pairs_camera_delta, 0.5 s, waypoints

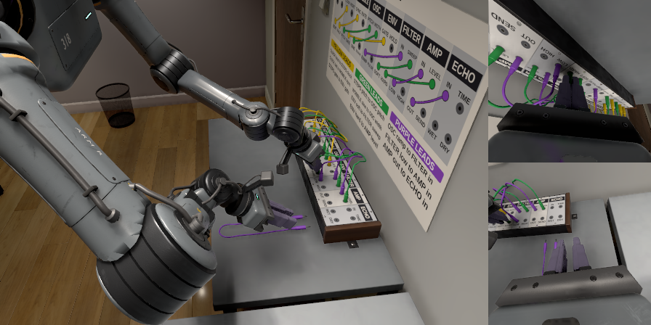R 100 128 801, 80 35 48, 19 61 -77, 16. L 203 7 994, 47 47 75, -60 -45 66, 5. Base. Camera 729, -5 -78 -63

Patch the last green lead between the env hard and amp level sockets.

R: position x=-2 y=+1 z=+0 rotation rx=+0.0 ry=-0.1 rz=+0.1 | L: position x=-7 y=+8 z=+11 rotation rx=+0.0 ry=-0.9 rz=+1.1 grip=-5 | base forward=+0 left=+0 turn_left=+0.0
